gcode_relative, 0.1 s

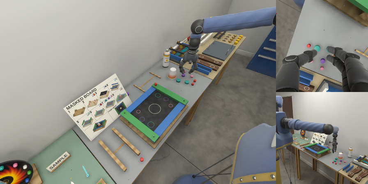R 548 -671 1041, -1 1 -100, 97 24 0, 30, tips 0 -27 177, 15 26 179, -15 26 178. Base. Camera 375 257 1773, 41 -53 -74, -83 -55 -7

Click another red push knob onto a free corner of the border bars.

G91 G1 X-13.7 Y-15.1 Z-6.4 A-0.2 B0.2 C-3.4 S29.8
